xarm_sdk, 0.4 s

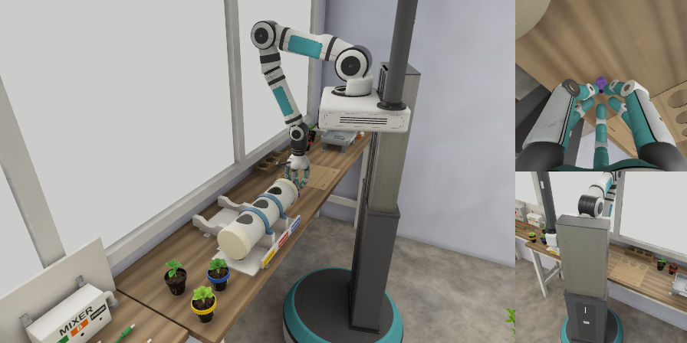R 254 -41 68, 0 0 -100, -31 -95 0, 24, tips 0 -20 146, 19 -6 147, 12 16 147, -11 16 147, -19 -6 147. Base. Camera 126 1279 785, 21 -87 -44, -98 -22 -3
arm.set_servo_cartesian([253.9, -40.5, 68.1, 179.9, 0.2, -18.0])
arm.set_gripper_position(130)
arm.move_thumb(0.0, -20.3, 146.4)
arm.move_index(19.4, -6.3, 146.7)
arm.move_middle(11.8, 16.1, 146.6)
arm.move_ring(-11.5, 16.2, 146.8)
arm.move_little(-18.9, -6.2, 146.7)
base.move(0.0, 0.0, 0.0)

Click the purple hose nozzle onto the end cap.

arm.set_servo_cartesian([254.7, -41.1, 53.0, 179.9, 0.2, -18.0])
arm.set_gripper_position(129)
arm.move_thumb(0.0, -20.4, 146.4)
arm.move_index(19.2, -6.6, 146.9)
arm.move_middle(12.0, 16.7, 146.9)
arm.move_ring(-11.6, 16.5, 147.0)
arm.move_little(-19.1, -6.7, 146.9)
base.move(-0.1, -0.2, 0.0)
